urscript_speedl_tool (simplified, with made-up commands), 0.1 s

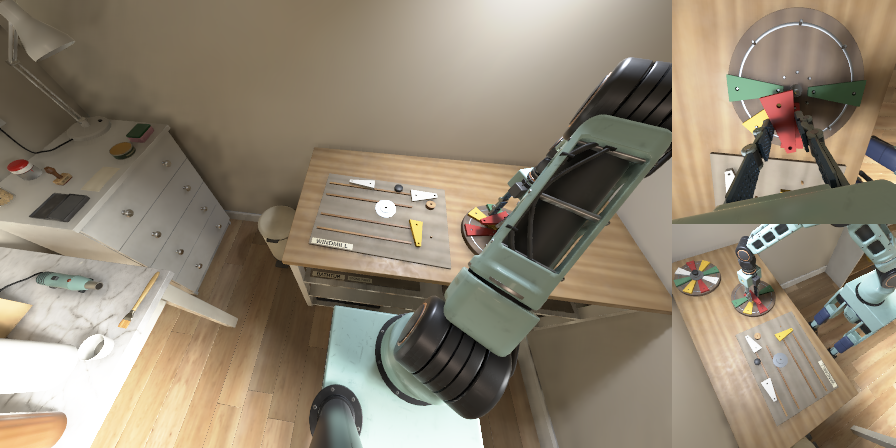R 560 634 435, 0 100 0, 18 0 -98, 38. Base. Camera 1507, 0 84 54, 100 0 0

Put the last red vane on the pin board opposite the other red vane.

speedl(in_tool([0.254, 0.102, 0.013, -0.03, 0.02, 0.61]), a=5)
rq_move(198)
set_base([0.000, 0.000, 0.00])
